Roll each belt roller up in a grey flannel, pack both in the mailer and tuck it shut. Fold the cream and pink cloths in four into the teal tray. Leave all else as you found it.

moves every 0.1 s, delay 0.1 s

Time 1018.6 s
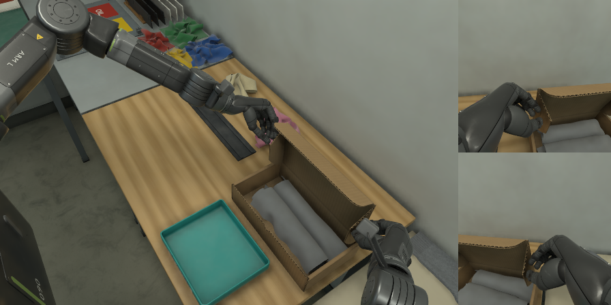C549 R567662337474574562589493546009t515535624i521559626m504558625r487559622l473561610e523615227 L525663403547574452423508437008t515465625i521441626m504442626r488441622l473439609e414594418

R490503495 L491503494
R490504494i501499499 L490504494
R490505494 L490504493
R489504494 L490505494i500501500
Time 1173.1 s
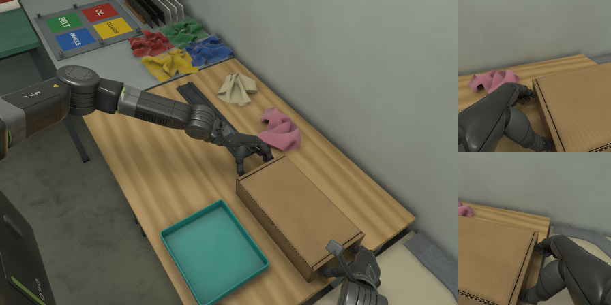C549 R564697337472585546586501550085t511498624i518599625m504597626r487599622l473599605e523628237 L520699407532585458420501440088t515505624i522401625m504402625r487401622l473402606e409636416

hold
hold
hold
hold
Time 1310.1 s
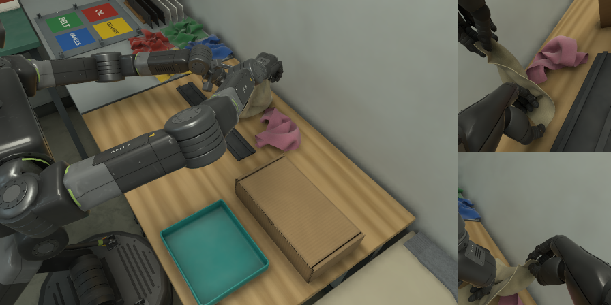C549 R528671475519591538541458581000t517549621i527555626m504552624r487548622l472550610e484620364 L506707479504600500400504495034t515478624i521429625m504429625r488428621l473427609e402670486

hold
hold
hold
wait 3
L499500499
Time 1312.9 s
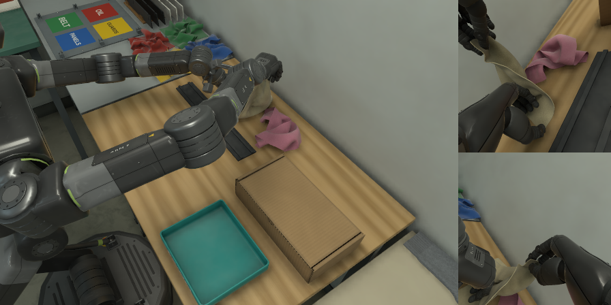C549 R527671475520591538541458581000t517549621i527555626m504552624r487548622l472550610e484621364 L506707479504600500400504495034t515478625i521429625m504429625r488428621l473427609e403670486

hold
Lt502499500
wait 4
Lt501497500r500504500l500504500
L500504500t501493499i500502500m500502500r500506500l500505500
L501504500t501487497i500506499m501503499l500505500
Lt501480495i500510498m501506499
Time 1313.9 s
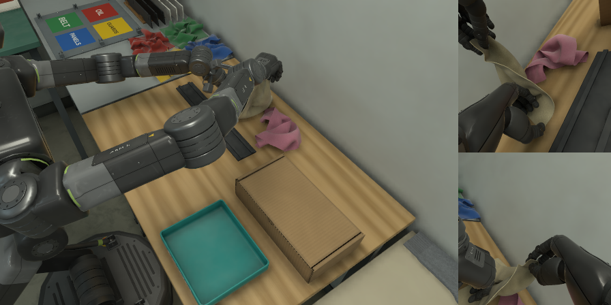C549 R527671475520591538541458581000t517549621i527555626m504552624r487548622l472550610e484621364 L507708479504600500400504495025t516471623i521431625m504431625r488433621l473431609e403670486

L501503500500500499500t502479493i499512497m500507498r500502500l500502500
Lr500503500l500503500
R498498499 L500501500500499499500t501492497i500506498m500505499r500504500l500504500
L500501500t500499501i500503500r500504500l500504500
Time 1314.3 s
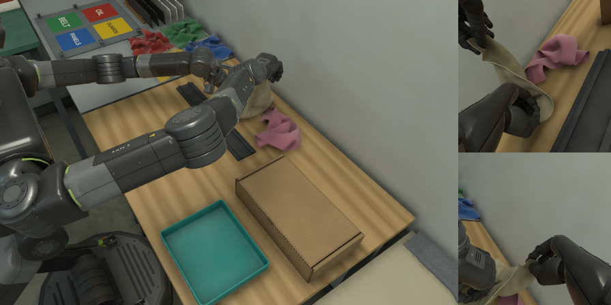C549 R528671475519591538541458581000t517549621i527555626m504552624r487548622l472550610e484620364 L507708479505600500400505495000t517452617i520442622m504438623r488437621l473434610e403670485

L501502499500500499500m500502501r500503500l500503500
L501503499i500503500m500502501r500503500l500503500
L501503500t500497500i500504500m500502501r500503500l500503500
L501504500t500498500i500503500r500503500l500503500
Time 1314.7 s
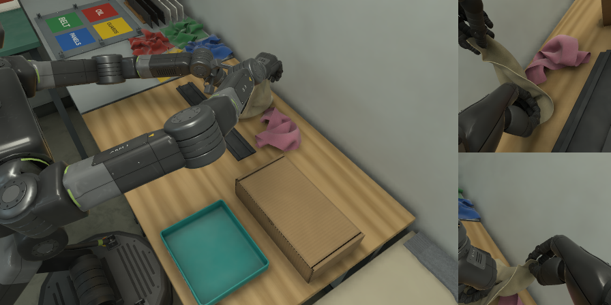C549 R527670475520591538541458581000t517549621i527555626m504552624r487548622l472550610e484620364 L508708479507600500400507495000t517454619i521444623m504442623r488441621l473438610e403670485

L501504500500500500500t500495498i500504499m500502500r500503500l500503500
L501504500t500495498l500503500
Lt501492497i500505498m500502500r500502500
L501503500
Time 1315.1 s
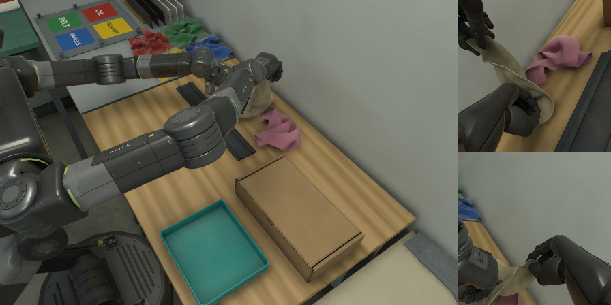C549 R527671475520591538541458581000t517549621i527555626m504552624r487548622l472550610e484621364 L509708479507600500400507495000t516454620i521445623m504444623r488444622l473442610e404670484

L501503500500500500500t502485493i499509497m500503499
L501504500i499510497r500501500l500501500
Lt502484492i499511496m500504499
L500504500500500500500t503484492i500512496r500501500l500501500
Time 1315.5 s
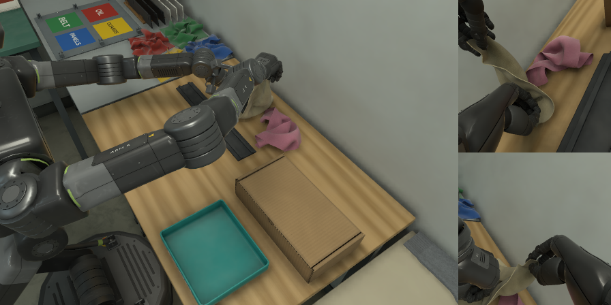C549 R527671475520591538541458581000t517549621i527555626m504552624r487548622l472550610e484621364 L510708479508600500400508495000t516452619i521445623m504446623r488445622l473443610e404670484

L501504500r500501500l500501500
Lt503484492i499513495m500503499r500502500l500502500
L499504499t503483492m500504499
Li498513495r500502500
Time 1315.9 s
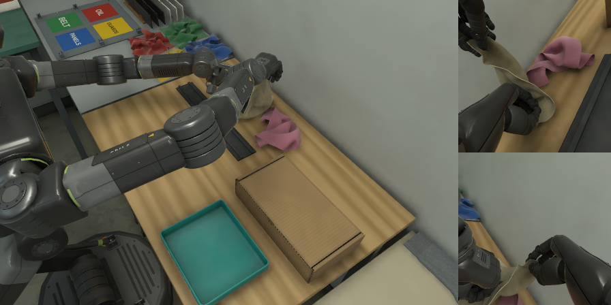C549 R527671475520591538541458581000t517549621i527555626m504552624r487548622l472550610e484621364 L511708479508600500400508495000t515451619i521445624m504447623r488447622l473445610e405670484

Lt503483491i499514495l500501500
Lt504482490i500515494m501504498l500501500
Lr500501500l500502500
hold
L498504499
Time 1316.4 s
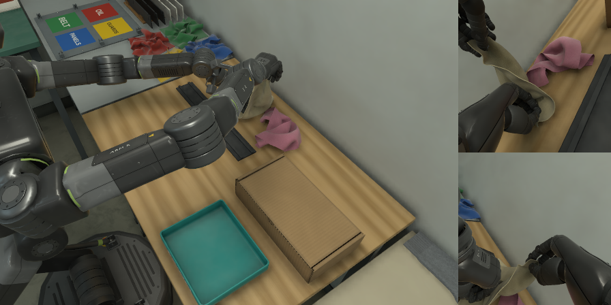C549 R527671475520591538541458581000t517549621i527555626m504552624r487548622l472550610e484621364 L511708479509600500401509495000t516451620i522445624m504448623r488448622l473446610e405670484

hold
hold
Lm500505498
hold
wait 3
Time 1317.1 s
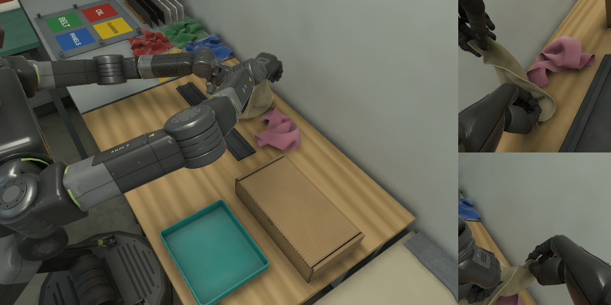C549 R527671475520591538541458581000t517549621i527555626m504552624r487548622l472550610e484621364 L511708479509600500401508495000t516451620i522445624m504448623r488448622l473447610e404670484

hold
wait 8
L499499499500500500500
L498499499
L498497500
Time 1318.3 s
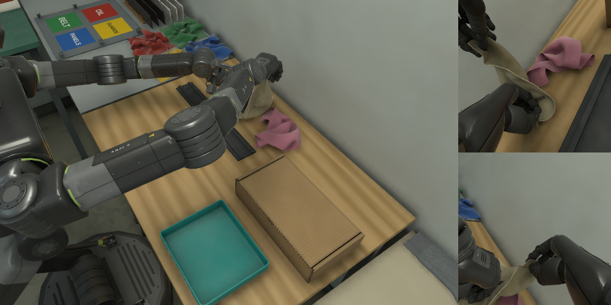C549 R528671475519591538541458581000t517549621i527555626m504552624r487548622l472550610e484621364 L510708479509600500401509495000t516450620i522445624m504448623r488448622l473447610e404670484

L498493500
L499490500
L498488500501499500500
L496486502
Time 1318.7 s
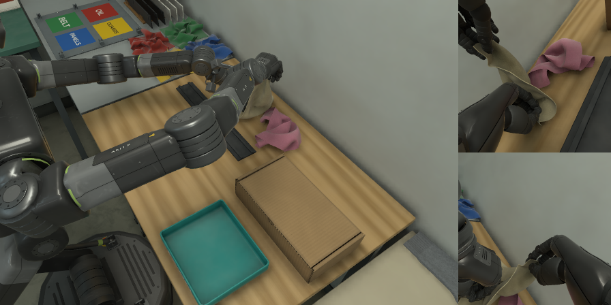C549 R527671475520591538541458581000t517549621i527555626m504552624r487548622l472550610e484620364 L510705479508600501401508494000t516450620i522445624m504448623r488448622l473447610e404669485

L493485504500499499500
L490483507500499497500
L488483509500498497500
L489485509500498497500
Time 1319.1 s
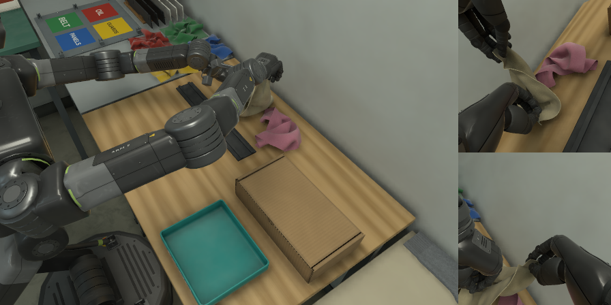C549 R527671475519591538541458581000t517549621i527555626m504552624r487548622l472550610e484620364 L507699482511599501401511492000t516450620i522445624m504448623r488448622l473447610e400668489

L491488507
L495493504500499499500
hold
L499499499
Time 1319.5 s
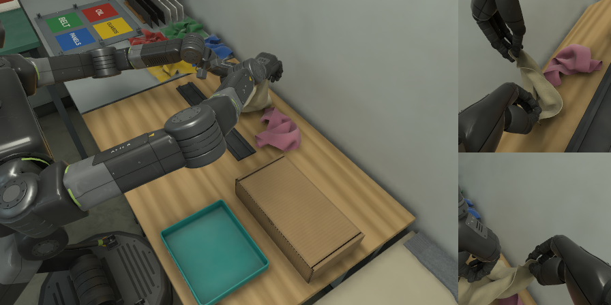C549 R527671475520591538541458581000t517549621i527555626m504552624r487548622l472550610e484620364 L505696484513599501401513491000t516450620i522445624m504448623r488448622l473447610e398668491

hold
hold
hold
hold
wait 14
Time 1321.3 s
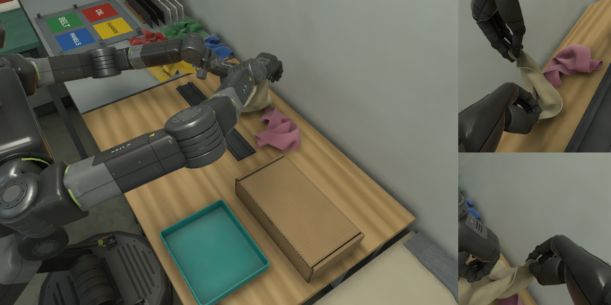C549 R527671475520591538541458581000t517549621i527555626m504552624r487548622l472550610e484620364 L505696484513599501401513491000t516450620i522445624m504448623r488448622l473447610e398668491

hold
hold
hold
hold
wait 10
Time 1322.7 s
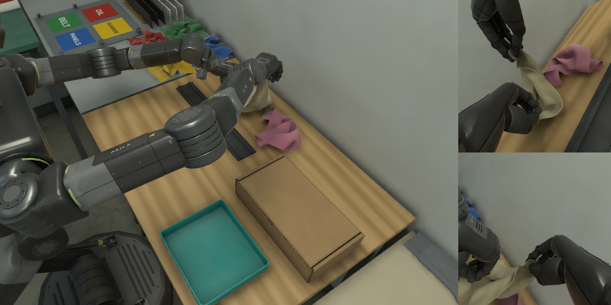C549 R527671475520591538541458581000t517549621i527555626m504552624r487548622l472550610e484620364 L505696484513599501401513491000t516450620i522445624m504448623r488448622l473447610e398668491

hold
hold
hold
hold
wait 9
